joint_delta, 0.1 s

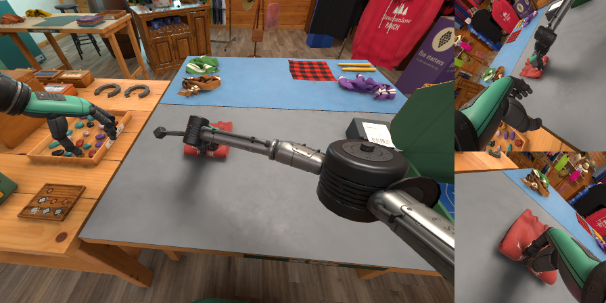R joints 77 -6 -92 58 33 -65 76, 589 140 21, 7 0 -100, 100 5 7, 0, tips 15 36 126, 24 50 126, 5 52 125, -13 47 121, -28 49 109. L joints 120 98 -107 118 103 -62 -22, 419 348 203, 1 0 -100, -76 65 0, 60, tips 15 -9 124, 21 -84 125, 4 -85 125, -13 -85 121, -28 -87 109. Torso joints 252. Base. Head 6 40. Camera 133 8 505, 68 7 -73, 10 -100 -1

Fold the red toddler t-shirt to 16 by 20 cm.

R506506506513506489495500t503533486i495484493m500493497r500500500l500501500 L500500500500500500500501t500500500i500500500m500500500r500500500l500501500 B500500500
